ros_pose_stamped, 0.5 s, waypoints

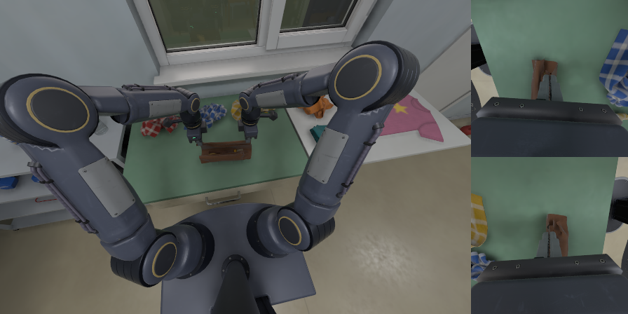R 440 -141 859, 0 0 -100, -100 7 0, 2. L 457 71 865, 0 0 -100, 100 -7 0, 2. Base. Head -10 60. Camera 38 -12 1432, 49 -9 -87, -18 -98 0
right_pose: {position: {x: 0.4402, y: -0.1407, z: 0.8586}, orientation: {x: 0.681, y: -0.732, z: 0.001, w: 0.000}}
right_gripper: {position: 0.0018}
left_pose: {position: {x: 0.4572, y: 0.0714, z: 0.8650}, orientation: {x: -0.732, y: -0.681, z: 0.001, w: 0.000}}
left_gripper: {position: 0.0021}
base: {forward: 0.0000, left: 0.0000, turn_left: 0.000}
head: {pan: -0.178, tilt: 1.051}

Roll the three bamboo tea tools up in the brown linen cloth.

right_pose: {position: {x: 0.4367, y: -0.1403, z: 0.8641}, orientation: {x: 0.681, y: -0.732, z: 0.000, w: 0.001}}
right_gripper: {position: 0.0030}
left_pose: {position: {x: 0.4531, y: 0.0712, z: 0.8720}, orientation: {x: -0.732, y: -0.681, z: 0.002, w: 0.001}}
left_gripper: {position: 0.0030}
base: {forward: 0.0000, left: -0.0001, turn_left: 0.000}
